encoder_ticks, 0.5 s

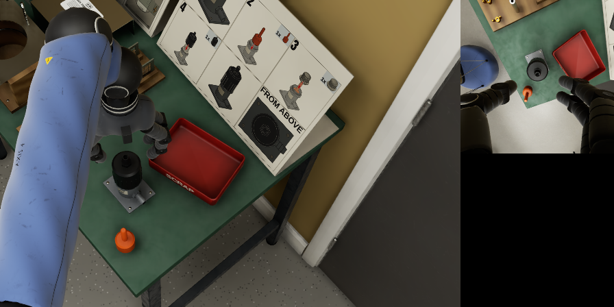R joints 117 1 -105 76 -83 29 168, 802 166 212, 0 0 -100, 100 -7 0, 70, tips 0 -47 176, 15 46 178, -15 46 178. Torso joints 561. Base. Camera 701 -387 1376, 22 38 -90, 94 -34 8
3378,2057,850,2915,1108,2383,3956,70,0,-47,176,15,46,178,-15,46,178,561,0,0,2048

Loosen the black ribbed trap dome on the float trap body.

3354,2040,769,2946,1223,2374,3993,66,0,-45,177,15,44,179,-15,44,179,561,0,0,2048
